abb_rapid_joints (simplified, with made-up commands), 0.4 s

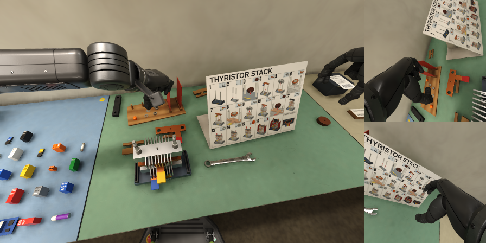R joints 105 86 -71 116 -95 85 -150, 407 -404 315, 0 0 -100, 100 0 0, 70, tips 15 4 124, 24 89 125, 7 89 125, -10 40 66, -22 39 59. L joints 111 43 -98 123 64 -62 49, 458 74 225, 18 8 -98, -78 62 -10, 28, tips 16 -17 108, 16 -76 107, 6 -43 74, -10 -40 66, -22 -39 59. Torso joints 259. Base. Head 0 48. Camera 104 -1 561, 62 0 -79, 0 -100 0
T_ROB_R: MoveAbsJ [105.1,86.5,-70.8,116.3,-94.6,84.6,-150.1], v10, fine, tool0;
T_ROB_R: g_MoveTo 69.5;
T_ROB_R: Set_thumb [15.3,4.5,124.2];
T_ROB_R: Set_index [23.9,89.2,125.1];
T_ROB_R: Set_middle [6.7,88.8,125.5];
T_ROB_R: Set_ring [-9.6,40.3,65.7];
T_ROB_R: Set_little [-21.6,39.2,59.0];
T_ROB_L: MoveAbsJ [110.6,42.5,-98.0,123.4,63.6,-62.3,49.4], v10, fine, tool0;
T_ROB_L: g_MoveTo 28.3;
T_ROB_L: Set_thumb [15.7,-16.6,108.2];
T_ROB_L: Set_index [16.2,-76.2,107.4];
T_ROB_L: Set_middle [5.8,-43.4,74.0];
T_ROB_L: Set_ring [-10.2,-39.7,65.8];
T_ROB_L: Set_little [-21.6,-38.8,59.2];
Set_torso [258.5];
Set_base [0.0,0.0,0.0];
Set_head [0.0,47.9];

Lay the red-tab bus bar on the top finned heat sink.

T_ROB_R: MoveAbsJ [105.0,86.5,-70.9,116.3,-94.6,84.5,-150.1], v10, fine, tool0;
T_ROB_R: g_MoveTo 69.4;
T_ROB_R: Set_thumb [15.3,4.3,124.3];
T_ROB_R: Set_index [23.8,89.4,125.1];
T_ROB_R: Set_middle [6.8,88.7,125.5];
T_ROB_R: Set_ring [-9.7,40.3,65.9];
T_ROB_R: Set_little [-21.4,39.2,59.1];
T_ROB_L: MoveAbsJ [107.3,46.0,-98.7,119.8,71.0,-48.0,23.6], v40, fine, tool0;
T_ROB_L: g_MoveTo 28.7;
T_ROB_L: Set_thumb [15.7,-16.3,106.8];
T_ROB_L: Set_index [15.7,-77.2,107.3];
T_ROB_L: Set_middle [5.8,-43.5,73.8];
T_ROB_L: Set_ring [-10.3,-39.8,65.8];
T_ROB_L: Set_little [-21.6,-38.8,60.1];
Set_base [-0.1,0.0,0.0];
Set_head [0.1,48.0];
